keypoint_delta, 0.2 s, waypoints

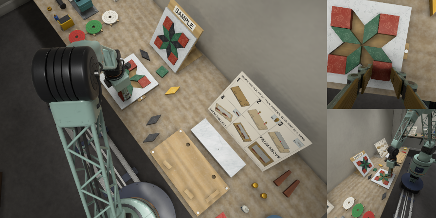R -226 1215 514, 0 100 0, 61 -1 -80, 53. Base. Camera 1272, -1 94 33, 100 1 0

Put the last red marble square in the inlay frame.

R500507499506500493495500507 B500500500
